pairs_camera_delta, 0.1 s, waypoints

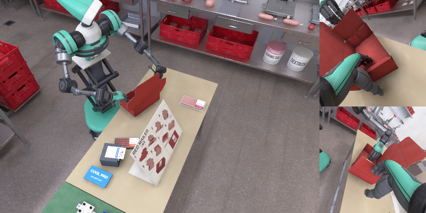R -276 -28 1557, 8 57 82, 73 -59 35, 56, tips 15 9 125, 21 79 125, 4 80 125, -12 83 122, -28 84 109. L -75 -101 1786, -1 64 77, 70 -54 46, 96, tips 15 8 124, 21 -102 125, 4 -105 125, -12 -102 122, -28 -101 104. Base. Camera 2119, 1 -64 -77

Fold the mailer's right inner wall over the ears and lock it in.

R: position x=+25 y=-16 z=+13 rotation rx=+0.2 ry=+1.6 rz=+2.5 grip=-27 thumb thumb_x=+2 thumb_y=+26 thumb_z=-3 index index_x=-1 index_y=-13 index_z=-2 middle middle_x=+0 middle_y=-7 middle_z=-1 ring ring_x=+0 ring_y=+0 ring_z=+0 little little_x=+0 little_y=+0 little_z=+0 | L: position x=+4 y=+6 z=+23 rotation rx=+4.5 ry=+2.1 rz=-1.0 grip=-14 thumb thumb_x=+0 thumb_y=+0 thumb_z=+1 index index_x=+0 index_y=+0 index_z=+0 middle middle_x=+3 middle_y=+31 middle_z=+2 ring ring_x=+0 ring_y=+0 ring_z=+0 little little_x=+0 little_y=+0 little_z=+0 | base forward=+0 left=-1 turn_left=+0.0
